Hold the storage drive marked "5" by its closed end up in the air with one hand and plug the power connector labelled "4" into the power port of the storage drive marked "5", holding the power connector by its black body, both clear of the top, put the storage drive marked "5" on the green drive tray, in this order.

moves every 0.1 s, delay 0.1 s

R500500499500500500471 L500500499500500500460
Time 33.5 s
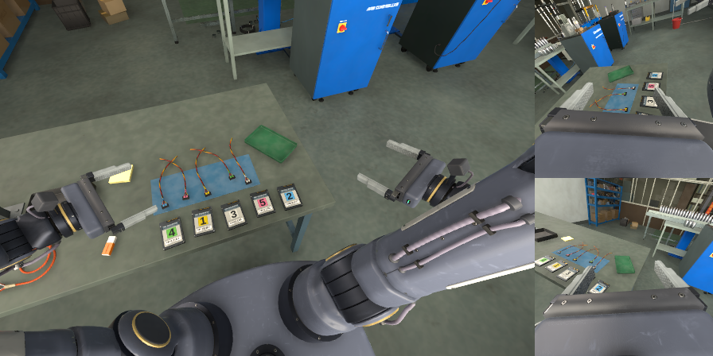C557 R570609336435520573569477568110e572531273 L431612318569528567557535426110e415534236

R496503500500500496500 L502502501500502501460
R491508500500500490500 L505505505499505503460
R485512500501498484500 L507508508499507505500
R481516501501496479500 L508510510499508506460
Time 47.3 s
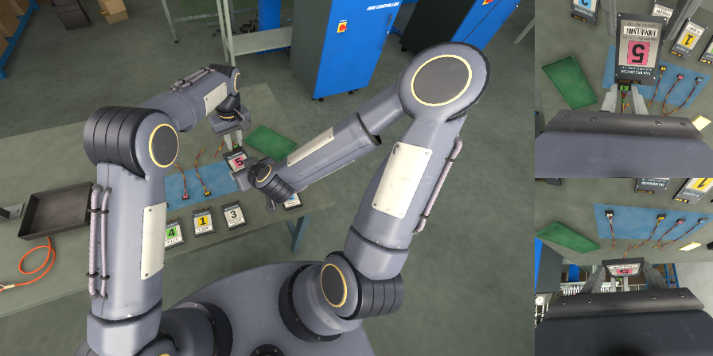C557 R485640352460565565415500448069e563546317 L477639373501600498414499450023e458558302

L504502493497500499500
L504502492
L505502491497500499500
L505501490
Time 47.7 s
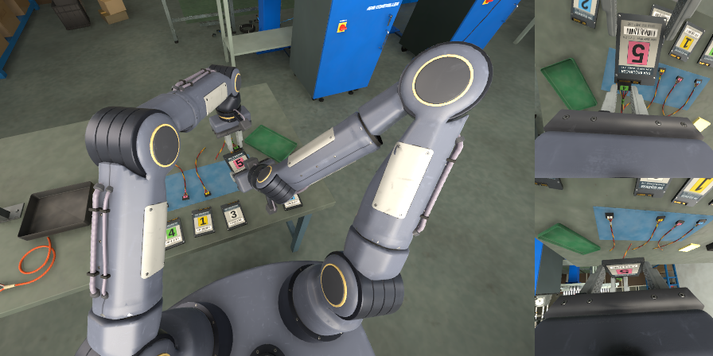C557 R486641351460566564415500448069e563546316 L478640372501600496414499449023e458558302

L506502490497500498500
hold
hold
hold
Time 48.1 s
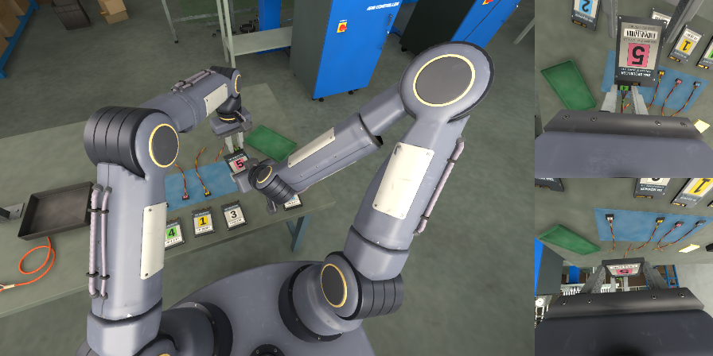C557 R486641350461566564415500448069e563546316 L478640371502600495414499449023e458557302

hold
L502500496499501499500
L500498499500501500500
L498497502501500500500
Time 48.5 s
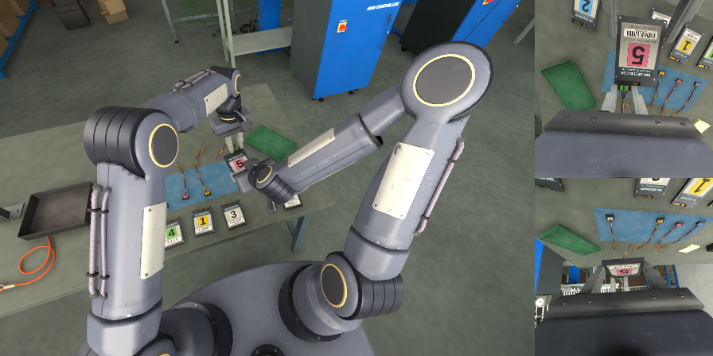C557 R486641351461566564415500448069e563546316 L478640372502600496414499449023e458557302

L498497503501500501500
L497498504502500501500
L497498504
hold
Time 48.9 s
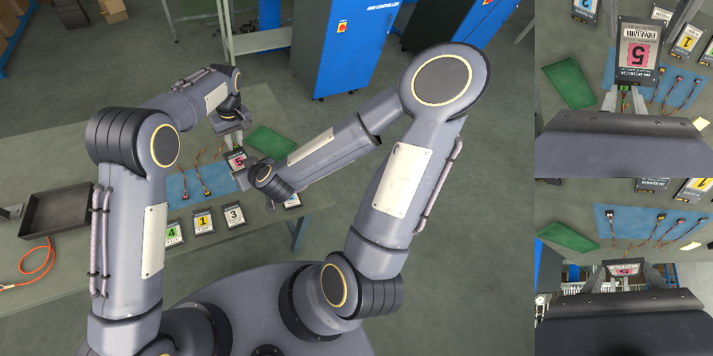C557 R485640352460564565415500448069e563546317 L478639373501600497414499449023e458558302

R500500497500500500500
hold
L498498501
hold
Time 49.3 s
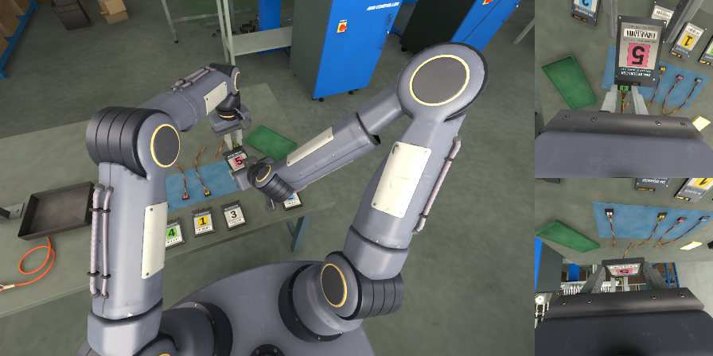C557 R485640353460564566415500448069e563546317 L477639374501600497414499449023e458558302

hold
L499499499
L500499497501500500515
hold
hold
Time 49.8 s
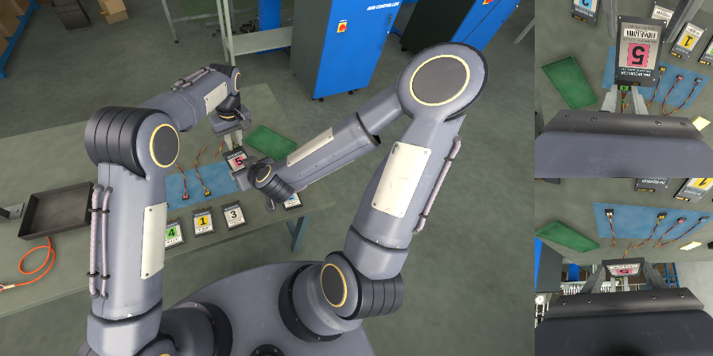C557 R485640352460564565415500448069e563546317 L477639373501600498414499449023e458557302

hold
hold
hold
hold
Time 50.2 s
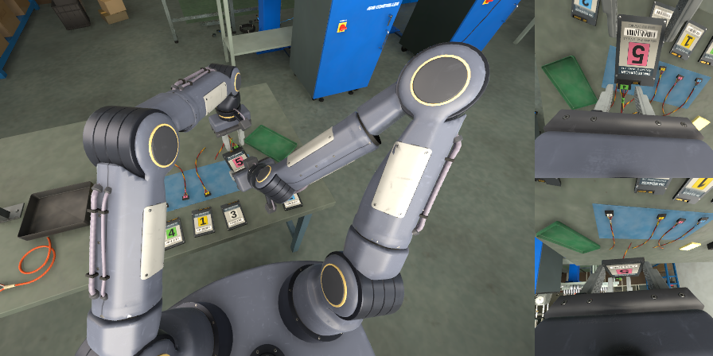C557 R485640352460565565415500448069e563546317 L477639373501600498414499449038e458557301

hold
L498488502501500500500
L494477505503500500500
L489475504508500500500
R501499500 L486479501514500499500
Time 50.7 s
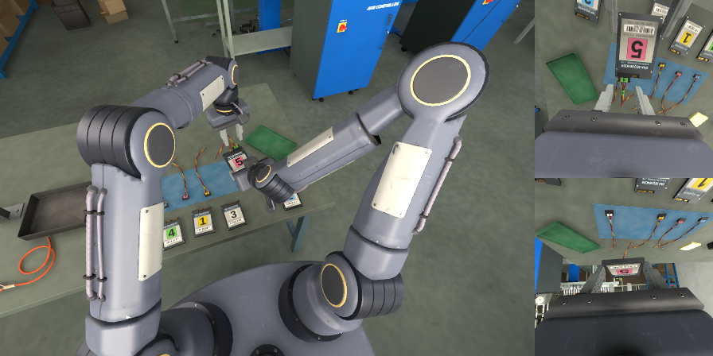C557 R485640352460565565415500448069e563546317 L475632375501600504414502449038e457554298

R505501506500499500500 L485484498517500499500
R509503514500497499500 L484487497518500499500
R513506522499495499500 L484489497519500499500
R517508527499494499500 L484489497519500499500
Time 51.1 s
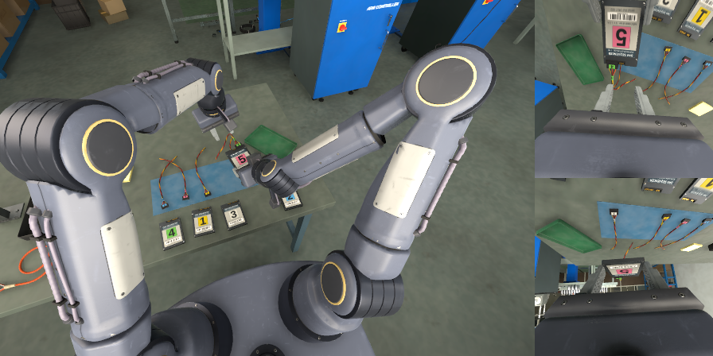C557 R489642358458566563417500444069e567547316 L468626375502595530414517452038e451542286

R522509533499493498500 L485489496519500499500
R524509536498493498500 L486490496518500499500
R525510538498492498500 L485490496518500499500
R525511539499492498500 L487490497516500499500
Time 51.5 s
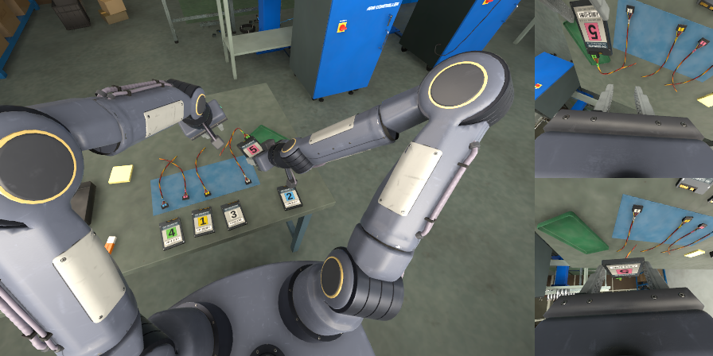C557 R499647374453568556424501435069e574550316 L462622373504583555414531459038e446535274

R525512540499492498500 L489492497513500499500
R526513540498492498500 L492494497510500499500
R526516539498492498500
R524520537499492498500 L499498499
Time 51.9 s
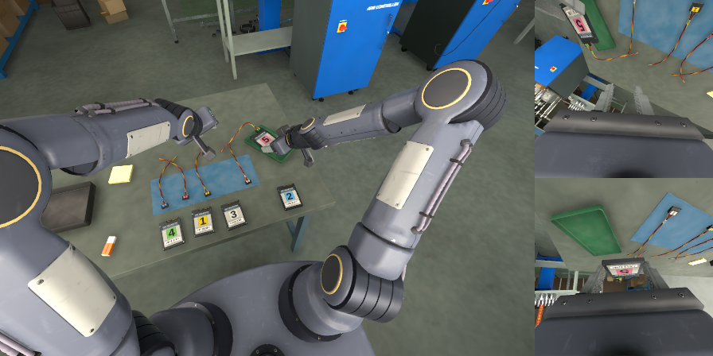C557 R510653392449572547433501426069e577556322 L459620373505575566415538464038e445533269

R521526533499493499500e502527523
R518530527499495499500e501530523
R512529519500497499500
R508526513500498499500
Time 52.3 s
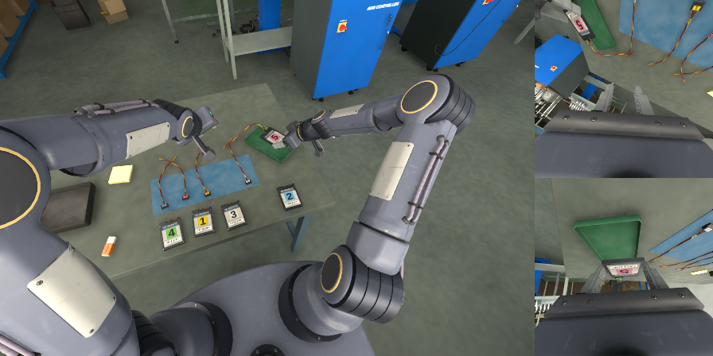C557 R518666404446573541440501420069e578568330 L459620373505575566415538464038e445533269

R505520508500498499500
R503513505
R502505502
hold
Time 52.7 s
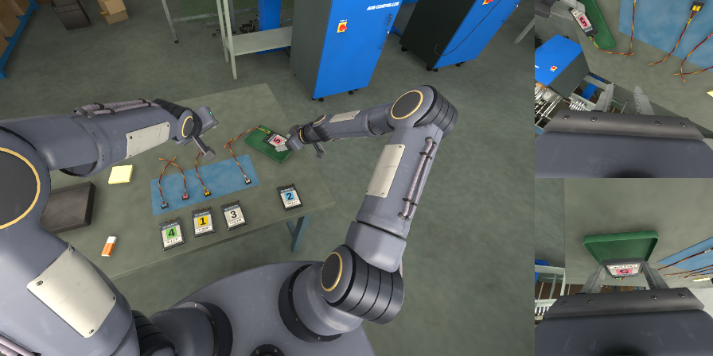C557 R520673407446574540441501419069e579574334 L459620373505575566415538464038e445533268

L499499498501500500500
hold
hold
hold
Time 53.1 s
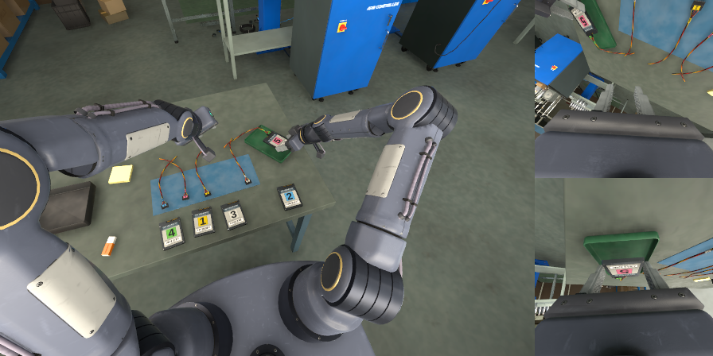C557 R520672407446574540441501419069e579574334 L459620372505574567415538464038e445533268

R500504500
R500509500500499501500
R500512500
R500513499
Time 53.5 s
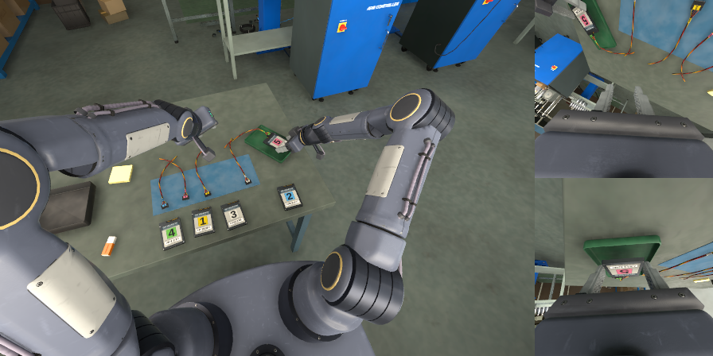C557 R520676407445574539442500419069e580578335 L459620372505574567415538464038e445533268

R500511499
R500509499
R500506499
R499504499
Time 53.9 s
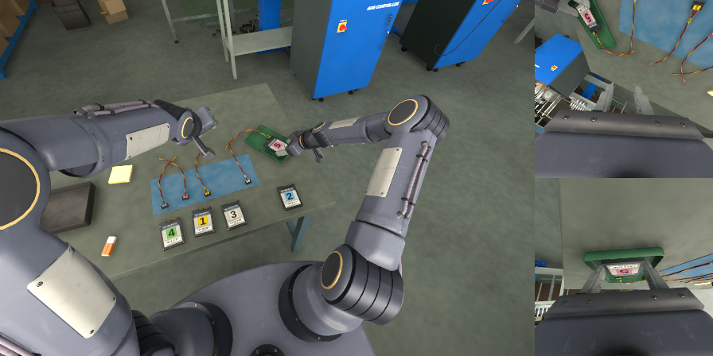C557 R520680407445573540442500419069e581582336 L459620372505574567415538464038e445533268

R499502499
hold
R500499499
hold
R500499499500500500513
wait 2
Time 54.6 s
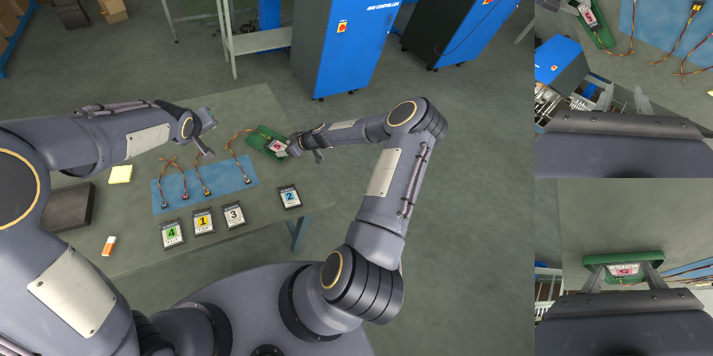C557 R520681407445573540442500419069e581582337 L459620372505574567415538464038e445533268

hold
hold
hold
R499497499
R499490499
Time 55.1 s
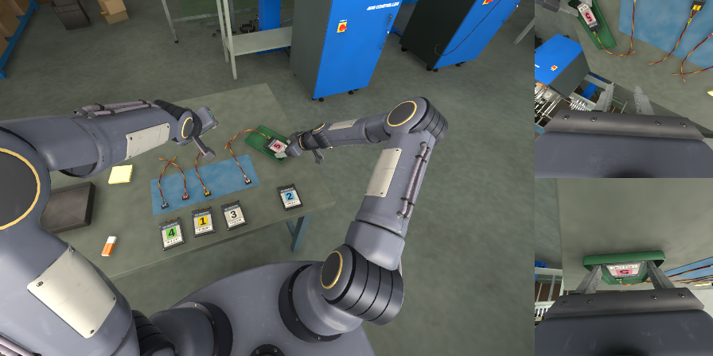C557 R520681407445573540442500419082e581582336 L459620372505574567415538464038e445533268

R500480498
R504470495
R509463492
R513462490
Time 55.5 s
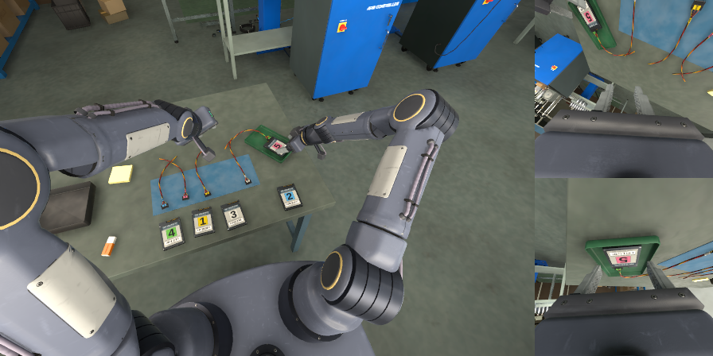C557 R522670406445573540442500419082e581573332 L459620372505574567415538464038e445533268

R515464488
R513471489
R509479492
R505488495
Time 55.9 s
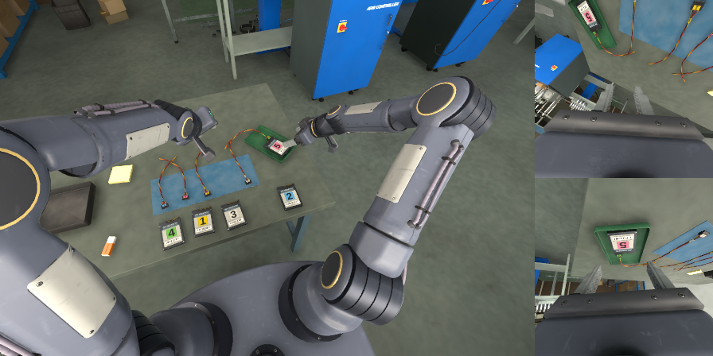C557 R527657402445573540442500419082e583562324 L459620373505574567415538464038e445533268

hold
hold
hold
hold
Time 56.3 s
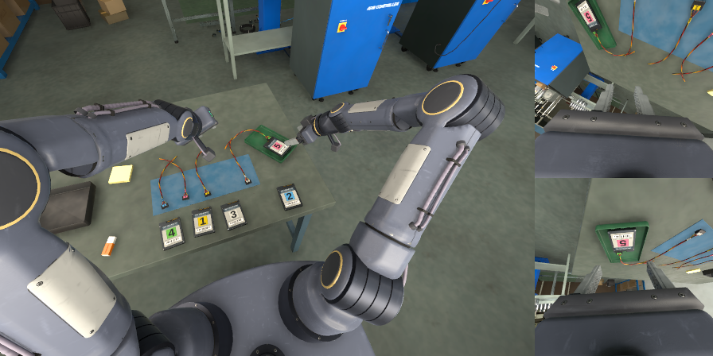C557 R528656401445573540442500419082e583562323 L459620373505574567415538464038e445533268

hold
hold
hold
hold
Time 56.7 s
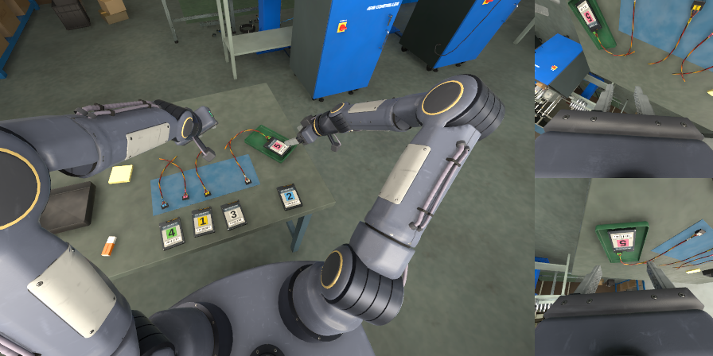C557 R528656401445573540442500419082e583562323 L459620373505574567415538464038e445533268

hold
hold
hold
hold
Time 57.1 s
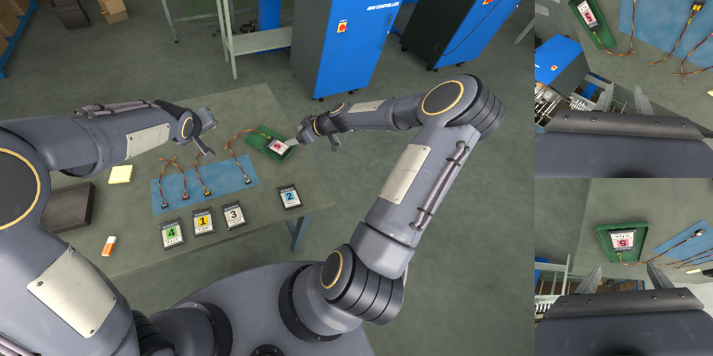C557 R528656401445573540442500419082e583562323 L459620373505574567415538464038e445533268

done
